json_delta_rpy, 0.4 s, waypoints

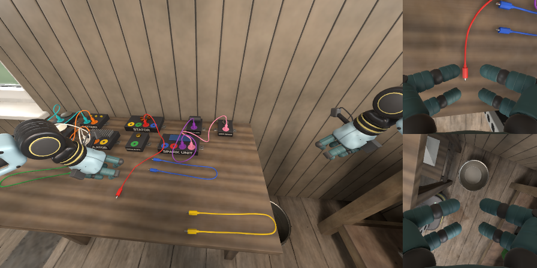R 488 -378 147, 17 6 -98, 34 -94 0, 22, tips 19 -19 109, 19 19 109, -19 19 109, -19 -19 109. L 389 325 97, 26 -15 -95, 0 -99 16, 22, tips 19 19 109, 19 -19 109, -19 -19 109, -19 19 109. Base. Camera 134 7 528, 73 6 -68, 8 -100 0

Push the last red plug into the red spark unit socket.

{"right": {"position": {"x": 1.5, "y": 0.2, "z": -0.7}, "rotation": {"roll": 0.0, "pitch": 0.1, "yaw": 0.0}, "grip": 0.20, "thumb": {"thumb_x": 0.0, "thumb_y": -0.2, "thumb_z": 0.1}, "index": {"index_x": 0.0, "index_y": -0.3, "index_z": 0.3}, "middle": {"middle_x": 0.0, "middle_y": 0.3, "middle_z": 0.1}, "ring": {"ring_x": 0.0, "ring_y": -0.4, "ring_z": 0.0}}, "left": {"position": {"x": 3.5, "y": 1.4, "z": -67.4}, "rotation": {"roll": 8.7, "pitch": 13.0, "yaw": 0.5}, "thumb": {"thumb_x": 0.0, "thumb_y": 0.4, "thumb_z": -0.2}, "index": {"index_x": 0.0, "index_y": 0.1, "index_z": 0.1}, "middle": {"middle_x": 0.0, "middle_y": -0.4, "middle_z": 0.0}, "ring": {"ring_x": 0.0, "ring_y": 0.3, "ring_z": 0.0}}}
